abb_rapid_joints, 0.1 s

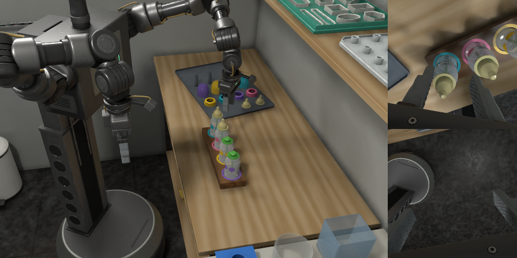R joints 155 48 -135 126 -74 37 -55, 394 -361 1179, 0 1 -100, 53 -85 0, 110. L joints 110 24 -118 99 -68 15 -23, 543 201 994, 0 0 -100, -12 -99 0, 50. Torso joints 761. Base. Camera 854 -1061 1855, -27 75 -61, 94 35 1
T_ROB_R: MoveAbsJ [154.9,47.7,-135.0,126.0,-73.9,36.6,-55.4], vmax, fine, tool0;
T_ROB_R: g_MoveTo 110.0;
T_ROB_L: MoveAbsJ [109.8,23.8,-117.8,98.7,-67.8,14.8,-23.2], vmax, fine, tool0;
T_ROB_L: g_MoveTo 50.0;
Set_torso [760.9];
Set_base [0.0,0.0,0.0];

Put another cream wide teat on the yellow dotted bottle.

T_ROB_R: MoveAbsJ [154.9,47.7,-135.0,126.0,-73.9,36.5,-55.4], vmax, fine, tool0;
T_ROB_L: MoveAbsJ [109.5,30.2,-120.5,98.9,-67.3,13.4,-29.6], vmax, fine, tool0;
